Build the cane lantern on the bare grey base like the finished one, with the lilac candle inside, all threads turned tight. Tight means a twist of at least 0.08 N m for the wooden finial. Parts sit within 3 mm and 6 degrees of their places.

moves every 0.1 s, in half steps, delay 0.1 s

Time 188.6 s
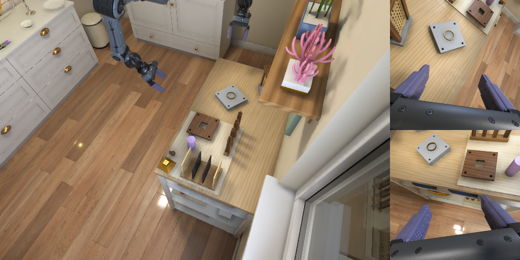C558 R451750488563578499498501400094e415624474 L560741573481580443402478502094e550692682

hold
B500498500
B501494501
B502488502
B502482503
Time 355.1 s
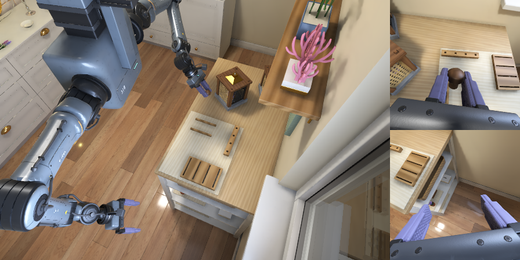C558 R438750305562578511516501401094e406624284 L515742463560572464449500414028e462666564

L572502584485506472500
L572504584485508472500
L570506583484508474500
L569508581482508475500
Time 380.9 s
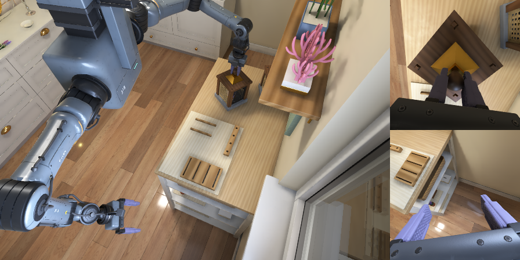C558 R438750305562578511516501401094e406624284 L555755514500600500586500448028e495659544

L500500500500604500500
L503500500500604500500
L501500501500606500500e501484499
L500500500499606499500
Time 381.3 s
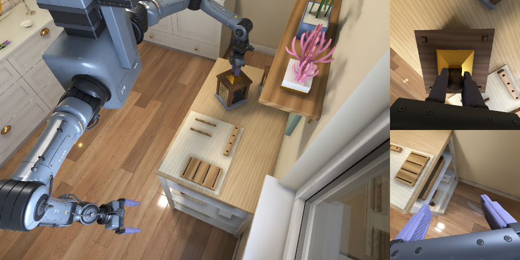C558 R438750305562578511516501401094e406624284 L555755514500600500523500403028e495657543

L500500500500604500500
L500500500500604500500
L501500499500604500500
L500500500500606500500
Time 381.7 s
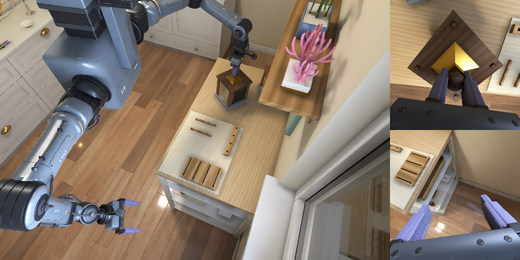C558 R438750305562578511516501401094e406624284 L555755514500600500447500415028e496654543

L500500500500606500500e507482496
L500500500500604500500
L501500499500604500500
L500500500500598500500
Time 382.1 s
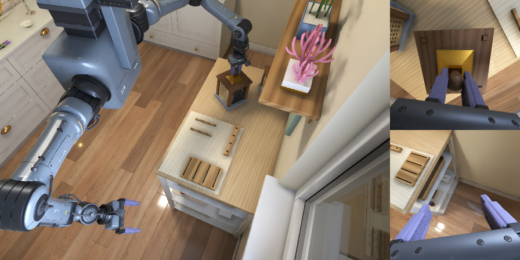C558 R438750305562578511516501401094e406624284 L555755514500600500402500479028e497651542

L500500500500560500500
L500500500500520500500
hold
hold
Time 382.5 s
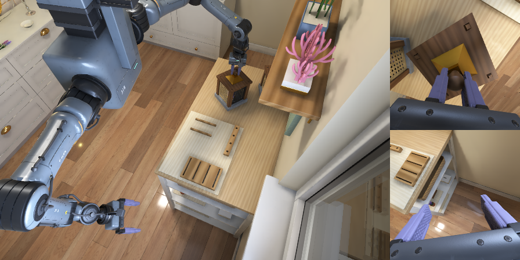C558 R438750305562578511516501401094e406624284 L555755514500600500401500515028e497650542

L500500500500500500510
L500500500500500500509
hold
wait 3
L500500500500492500500
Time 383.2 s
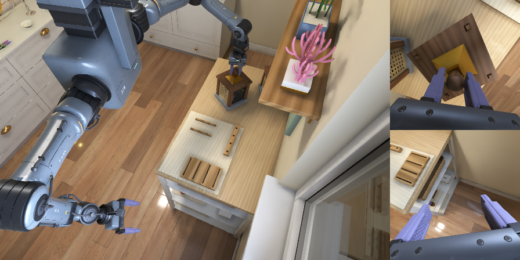C558 R438750305562578511516501401094e406624284 L555755514500600500401500515037e497650542

L500500500500456500500
L500500500500418500500
L500500500500400500500
L500500500500396500500
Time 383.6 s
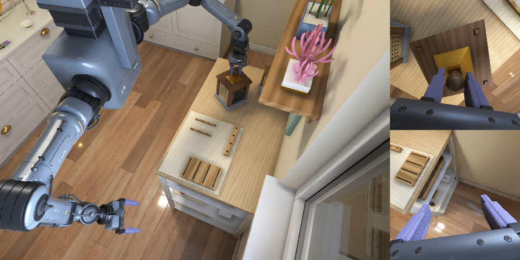C558 R438750305562578511516501401094e406624284 L555755514500600500401500483037e497651542

L500500500500394500500e499506501
L500500500500396500500
L501500499500396500500
L500500500500394500500
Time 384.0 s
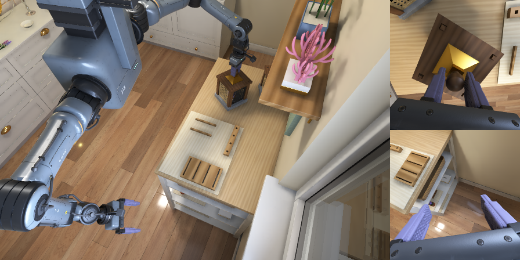C558 R438750305562578511516501401094e406624284 L555755514500600500443500418037e496653543

L500500500500394500500
L499500501500396500500
L500500500500396500500
L500500500500396500500e500506500
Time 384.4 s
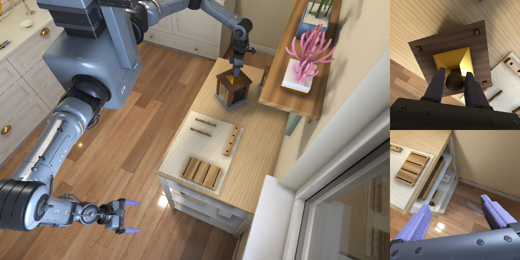C558 R438750305562578511516501401094e406624284 L555755514500600500519500402037e495657543

L500500500500396500500
L500500500500396500500
L500500500500396500500
L500500500500394500500
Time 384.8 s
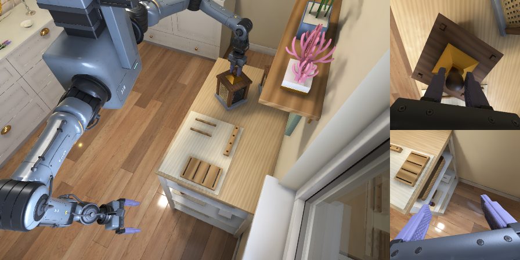C558 R438750305562578511516501401094e406624284 L555755514500600500583500444037e495658544

L500500500500394500500
L500500500500396500500e500504500
L500500500500396500500
L501500499500396500500
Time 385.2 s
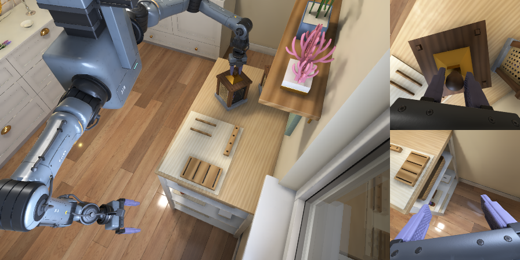C558 R438750305562578511516501401094e406624284 L555755514500600500598500521037e494661544

L500502500500396500500
L500500500500396500500
L500500500500394500500
L500500500500394500500e497506500
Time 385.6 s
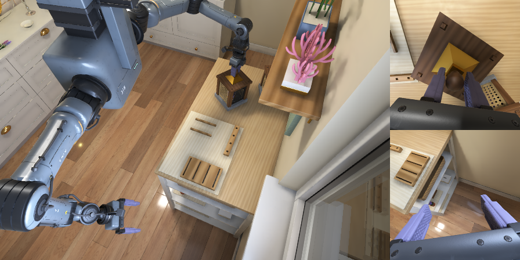C558 R438750305562578511516501401094e406624284 L555755514500600500554500584037e493663544

L500500500500396500500
L500500500500404500500
L500500500499440499500
L500500500499478499500
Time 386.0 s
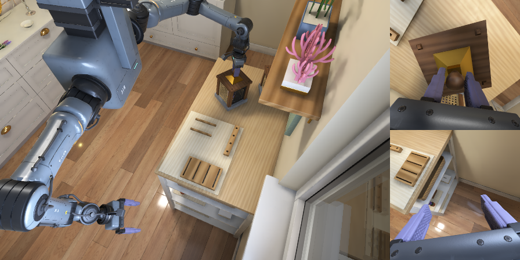C558 R438750305562578511516501401094e406624284 L555755514500600500480500598037e493665544

hold
L501500499500500500484
hold
hold
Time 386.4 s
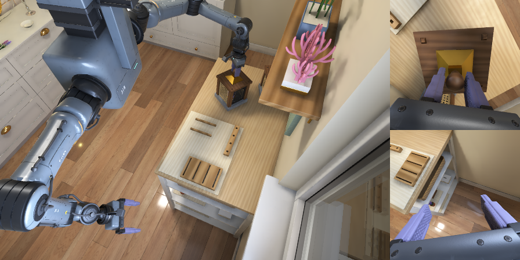C558 R438750305562578511516501401094e406624284 L555755514501600500470500595037e493665544

hold
hold
hold
L500500500500508500492
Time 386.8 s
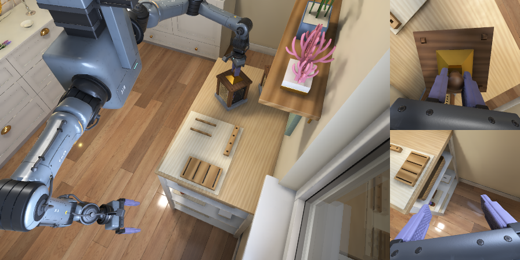C558 R438750305562578511516501401094e406624284 L555755514501600500470500595028e493665544

L500500500500546500500
L500500500500584500500
L500500500500600500500e507486498
L500500500500604500500
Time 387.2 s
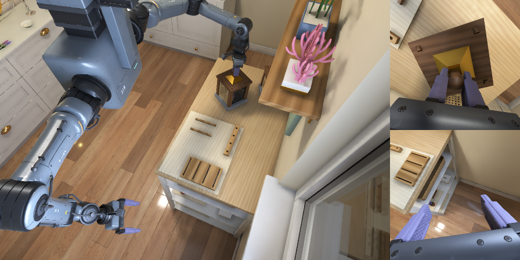C558 R438750305562578511516501401094e406624284 L555755514501600500503500600028e493665544

L500500500500606500500
L500500500500604500500
L500500500500604500500
L500500500501604499500
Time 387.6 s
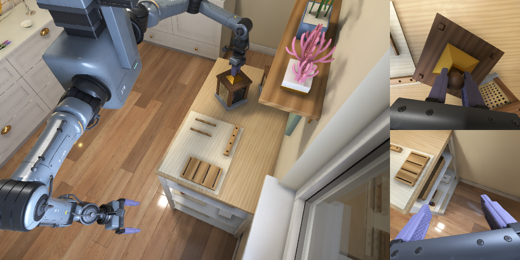C558 R438750305562578511516501401094e406624284 L555755514500600499573500568028e494662544

L500500500501604499500e503488500
L500500500500604500500
L500500500500606500500
L500500500501606499500
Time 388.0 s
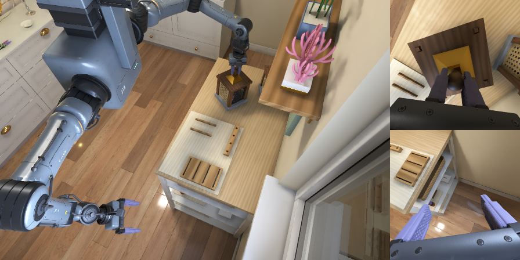C558 R438750305562578511516501401094e406624284 L555755513500600499600500496028e494660544

L501500501501604499500e504484498
L501500501500604500500
L500500500500604500500
L500500500500604500500
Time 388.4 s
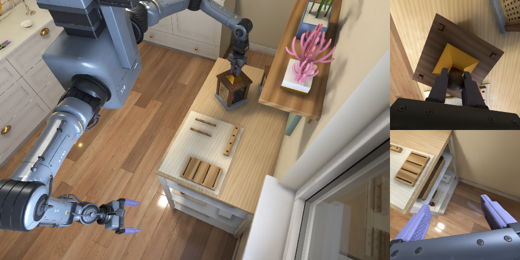C558 R438750305562578511516501401094e406624284 L555755514500600500567500426028e495657543

L500500500500606500500
L500500500499606499500
L500500500499604499500
L500500500500604500500e507482496
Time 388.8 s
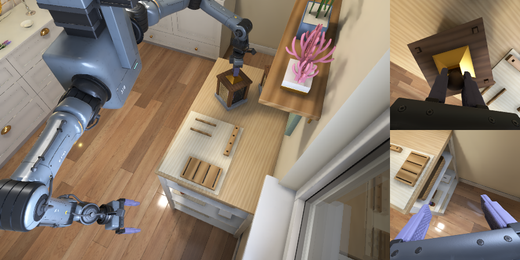C558 R438750305562578511516501401094e406624284 L555755514500600500493500400028e495656543

L501500499500606500500
L501500499500604500500
L500500500500604500500
L500500500500606500500
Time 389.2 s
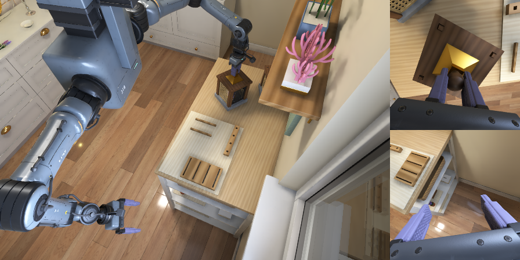C558 R438750305562578511516501401094e406624284 L555755514500600500424500434028e496653543

L500500500500606500500
L501500499500596500500
L501500499500560500500
L500500500500522500500
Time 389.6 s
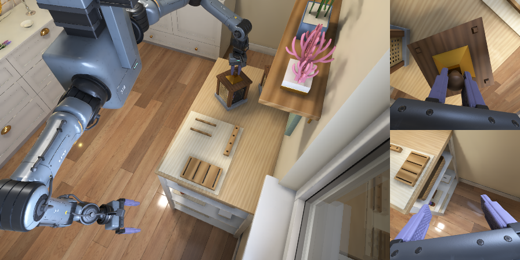C558 R438750305562578511516501401094e406624284 L555755514500600500400500506028e497651542

hold
hold
L500500500500500500510
L500500500500500500509
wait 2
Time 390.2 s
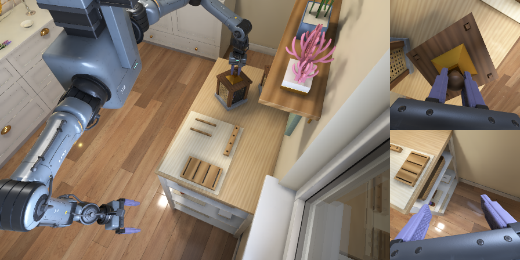C558 R438750305562578511516501401094e406624284 L555755514500600500401500516028e497650542

hold
hold
L500500500500492500500
L500500500500456500500
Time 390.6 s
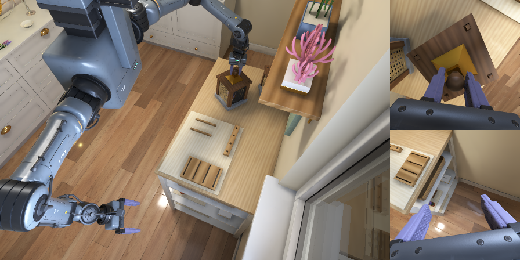C558 R438750305562578511516501401094e406624284 L555755514500600500401500516037e497650542

L500500500500416500500
L500500500500398500500e494506503
L500500500500396500500
L500498500500396500500
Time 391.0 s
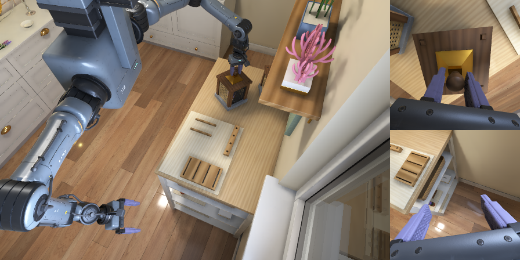C558 R438750305562578511516501401094e406624284 L555755514500600500407500464037e496652542

L500500500500396500500
L500500500500394500500
L500500500500394500500
L500500500500396500500e499506501
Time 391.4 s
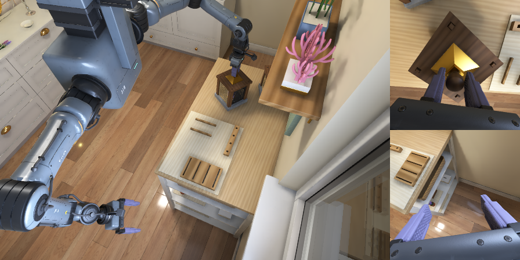C558 R438750305562578511516501401094e406624284 L555755514500600500461500408037e496655543

L499502501500396500500
L500500500500396500500
L500500500500396500500
L500500500500396500500
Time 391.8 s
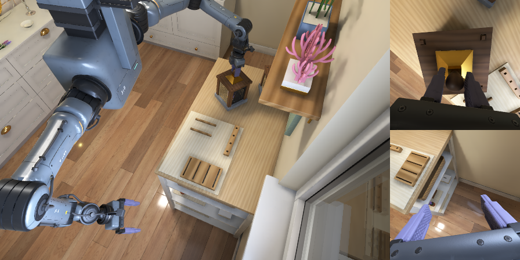C558 R438750305562578511516501401094e407624284 L555755514500600500538500407037e495657544

L500500500500394500500
L500500500500394500500e496506502
L500500500500396500500
L500500500500396500500
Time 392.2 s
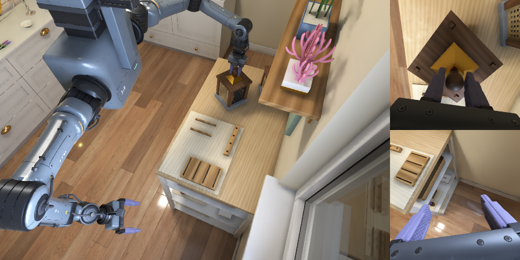C558 R438750305562578511516501401094e406624284 L555755514500600500593500462037e494659544

L500502500500396500500
L500500500500396500500
L500500500500396500500e497506500
L500500500500396500500
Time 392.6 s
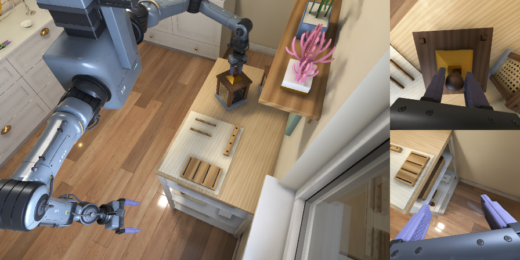C558 R438750305562578511516501401094e406624284 L555755514500600500592500539037e494662544

L501500499499394499500
L500500500499394499500
L499500501499396501500
L500500500499396501500e501504499
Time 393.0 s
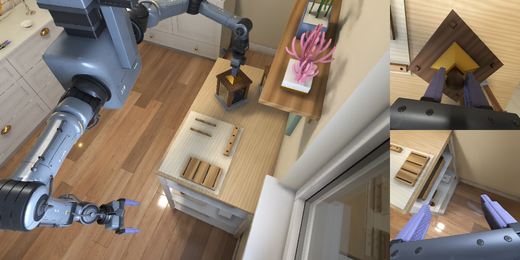C558 R438750305562578511516501401094e406624284 L555755514501600500536500593037e493664544

L501500499500402500500
L500500500500440500500
L500500500500480500500
hold
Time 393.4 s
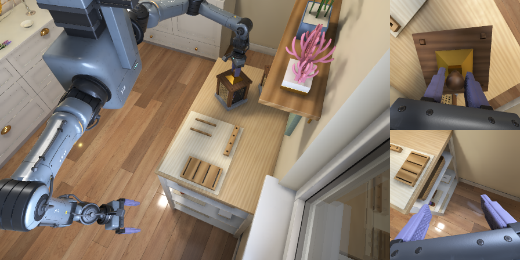C558 R438750305562578511516501401094e406624284 L555755514500600500472500596037e493665544

L500500500500500500484
hold
hold
hold
hold
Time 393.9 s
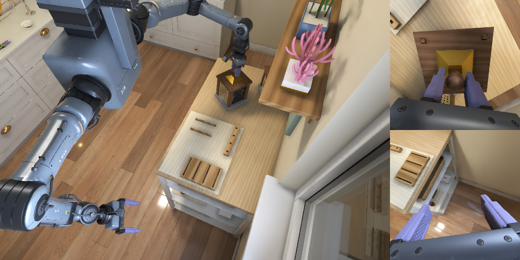C558 R438750305562578511516501401094e406624284 L555755514500600500470500596034e493665544

hold
L500500500500508500500
L500500500500542500492
L500500500500580500500
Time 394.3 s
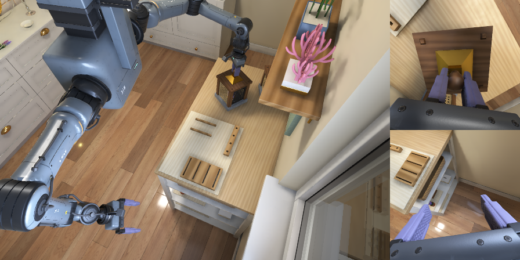C558 R438750305562578511516501401094e406624284 L555755514500600500477500597028e493665544

L500500500500596500500
L500500500500600500500
L500500500500600500500e503486500
L500500500500600500500
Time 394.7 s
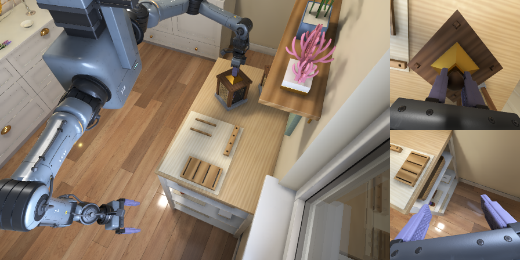C558 R438750305562578511516501401094e406624284 L555755514500600499547500588028e493664544

L500500500500600500500
L500500500501600499500
L500500500501600499500
L500500500500600500500
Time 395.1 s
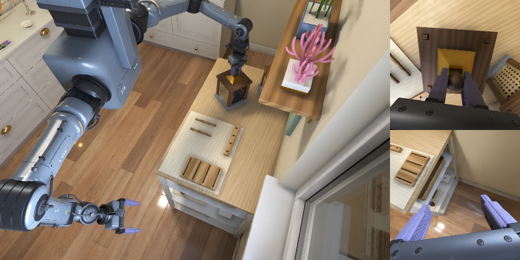C558 R438750305562578511516501401094e406624284 L555755513500600500595500532028e494662544

L500500500500602500500e504486498
L501500501501600499500
L501500501501600499500
L500500500500600500500
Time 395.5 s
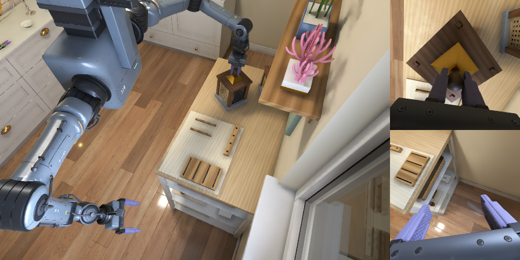C558 R438750305562578511516501401094e406624284 L555755514500600500591500458028e495659544

L500500500500600500500
L500500500500602500500
L500500500500600500500e504484498
L500500500500600500500
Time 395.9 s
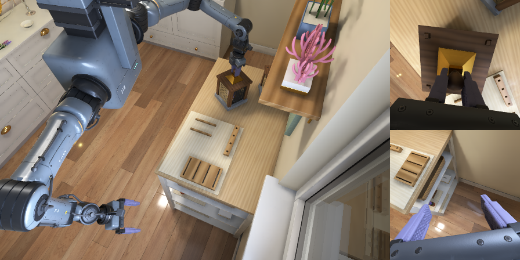C558 R438750305562578511516501401094e406624284 L555755514500600500536500407028e495658544

L500500500500600500500
L500500500500600500500
L500500500500600500500
L501500499500598500500
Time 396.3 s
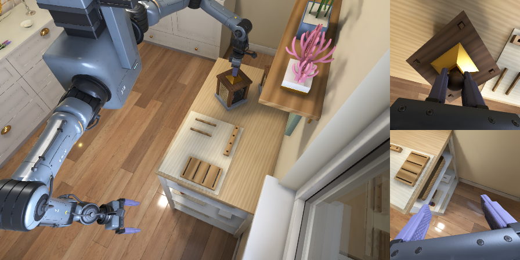C558 R438750305562578511516501401094e406624284 L555755514500600500462500408028e496655543

L501500499500586500500
L500500500500572500500e503484497
L500500500500566500500
L500500500500564500500
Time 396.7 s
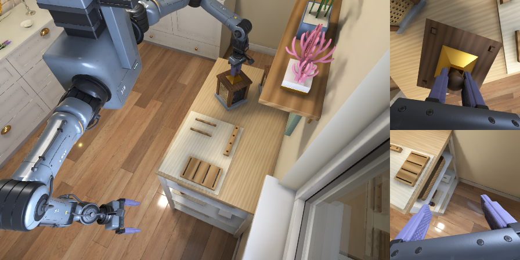C558 R438750305562578511516501401094e406624284 L555755514500600500415500447028e496653543

L500500500500564500500
L500500500500566500500
L501500499500566500500
L500500500500562500500
